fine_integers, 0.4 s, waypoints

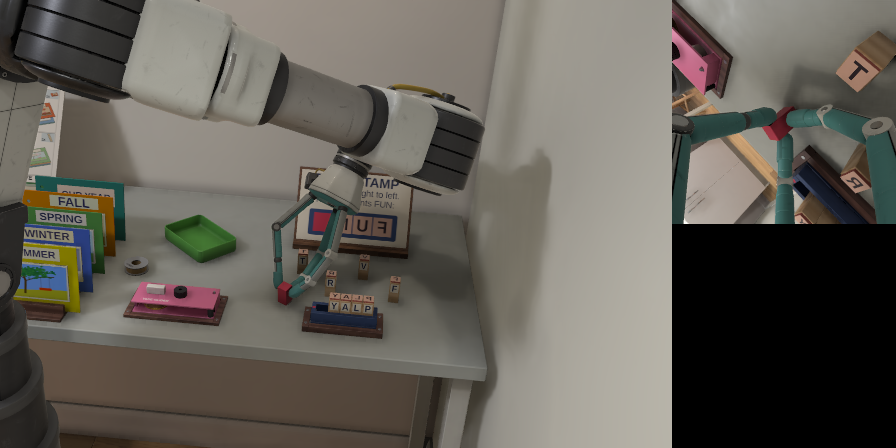R 423 -155 705, -63 6 -77, 42 -81 -41, 13, tips 0 -14 199, 8 5 198, -13 8 199. Base. Camera -390 -746 1358, 75 47 -47, 56 -82 7
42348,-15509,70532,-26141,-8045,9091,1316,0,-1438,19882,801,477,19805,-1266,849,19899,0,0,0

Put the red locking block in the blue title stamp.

42392,-15533,70358,-26171,-8062,9058,0,0,-1207,19812,696,404,19787,-1014,403,19790,-5,-9,-2
